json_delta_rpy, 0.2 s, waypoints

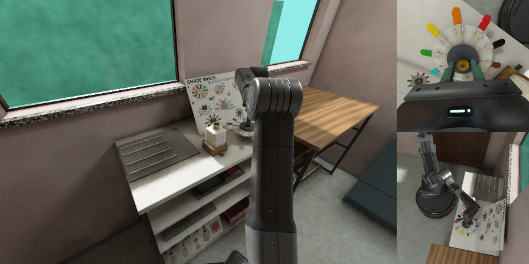R 600 345 93, 0 0 -100, -95 -32 0, 38. Base. Head 42 34. Camera -102 61 496, 62 56 -55, 67 -74 0

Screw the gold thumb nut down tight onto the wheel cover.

{"arm": {"position": {"x": 0.2, "y": 0.1, "z": 0.4}, "rotation": {"roll": -0.1, "pitch": 0.1, "yaw": 26.0}}, "base": {"forward": -0.2, "left": 0.0, "turn_left": 0.0}}
